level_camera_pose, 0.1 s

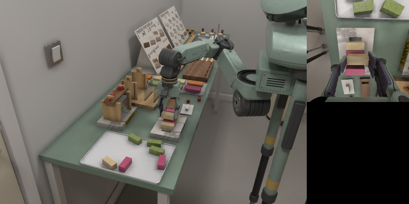R 63 612 993, -1 100 0, -95 -1 33, 55. Base. Camera 694, 0 49 87, 100 0 0
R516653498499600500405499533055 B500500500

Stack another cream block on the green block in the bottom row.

R517653499500600500406500533054
